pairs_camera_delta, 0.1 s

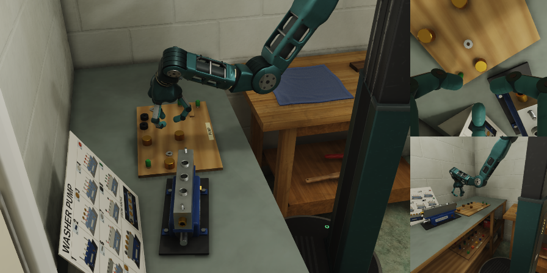R -114 -43 1400, 3 81 58, 56 47 -68, 37, tips 0 -31 139, 21 12 136, -21 12 136. Base. Camera 934, -2 -82 -57

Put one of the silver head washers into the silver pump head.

position x=-5 y=-17 z=+27 rotation rx=-0.4 ry=-0.6 rz=+0.0 grip=-1 thumb thumb_x=+0 thumb_y=+4 thumb_z=-3 index index_x=+1 index_y=+1 index_z=+1 middle middle_x=-2 middle_y=+0 middle_z=+1 | base forward=+0 left=+0 turn_left=+0.0
